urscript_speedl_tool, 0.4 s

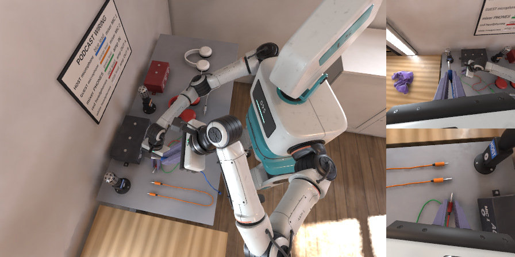R -204 1037 310, -14 95 -29, -90 0 44, 21. L -89 618 208, -58 81 3, 6 0 100, 13. Base. Camera 1854, -1 89 45, 100 1 0

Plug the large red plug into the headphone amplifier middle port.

speedl(in_tool([-0.023, -0.002, -0.004, 0.00, 0.00, 0.00]), a=5) # right
rq_move(213) # right
speedl(in_tool([0.000, 0.000, 0.000, 0.00, 0.00, 0.00]), a=5) # left
rq_move(255) # left
set_base([0.000, 0.000, 0.000])
